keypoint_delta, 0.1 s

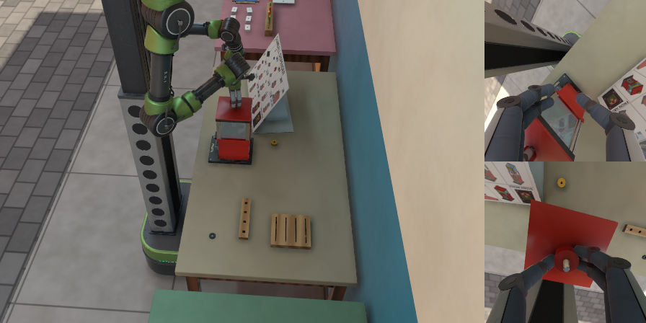R -34 1249 1474, 1 100 -1, 25 -1 -97, 24, tips 0 -21 145, 12 21 146, -12 20 146. L -67 1270 1648, -31 92 -23, 77 39 51, 32, tips 0 25 145, 12 -24 146, -12 -24 147. Base. Camera 1538, 0 74 68, 100 0 0

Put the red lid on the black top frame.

R499500500499500505502500496t500497500i500503500m500503500 L500500500496498498503502502t500500500i500500501m500500500 B500500500
